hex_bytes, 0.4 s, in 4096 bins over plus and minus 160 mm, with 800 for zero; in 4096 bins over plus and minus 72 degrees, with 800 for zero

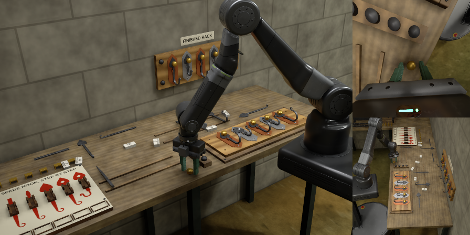R 10 752 1127, 0 100 0, 83 0 -56, 42. Base. Camera 1572, -2 43 90, 100 5 0

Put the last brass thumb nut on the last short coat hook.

80280C81B800800800D8F800800800
